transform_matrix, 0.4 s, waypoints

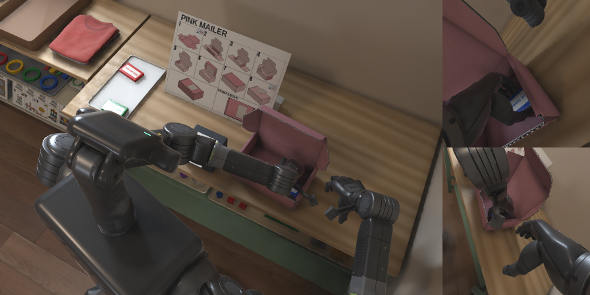R 500 -243 876, 0 0 -100, 59 81 0, 83, tips 15 -2 124, 21 95 125, 4 96 125, -12 97 122, -28 97 106. L 522 -77 760, -1 15 -99, -100 -9 -1, 46, tips 16 -13 124, 20 -75 126, 4 -75 126, -13 -70 121, -27 -71 109. Base. Camera -81 -317 1924, 40 35 -84, 67 -74 1
right matrix: -0.808 0.589 0.003 0.500 0.589 0.808 0.000 -0.243 -0.003 0.002 -1.000 0.876; gripper: 0.083; thumb: 0.015 -0.002 0.124; index: 0.021 0.095 0.125; middle: 0.004 0.096 0.125; ring: -0.012 0.097 0.122; little: -0.028 0.097 0.106
left matrix: 0.094 -0.996 -0.009 0.522 -0.985 -0.094 0.147 -0.077 -0.147 -0.005 -0.989 0.760; gripper: 0.046; thumb: 0.016 -0.013 0.124; index: 0.020 -0.075 0.126; middle: 0.004 -0.075 0.126; ring: -0.013 -0.070 0.121; little: -0.027 -0.071 0.109
base: 0.000 0.000 0.000

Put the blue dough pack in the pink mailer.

right matrix: -0.808 0.589 0.004 0.501 0.589 0.808 -0.001 -0.243 -0.004 0.001 -1.000 0.876; gripper: 0.082; index: 0.021 0.095 0.126; middle: 0.004 0.095 0.125; ring: -0.012 0.096 0.122; little: -0.028 0.096 0.106
left matrix: 0.093 -0.996 -0.013 0.521 -0.985 -0.094 0.143 -0.077 -0.143 -0.001 -0.990 0.760; gripper: 0.034; thumb: 0.015 -0.012 0.124; index: 0.021 -0.076 0.126; middle: 0.003 -0.075 0.126; ring: -0.013 -0.071 0.121; little: -0.027 -0.072 0.109
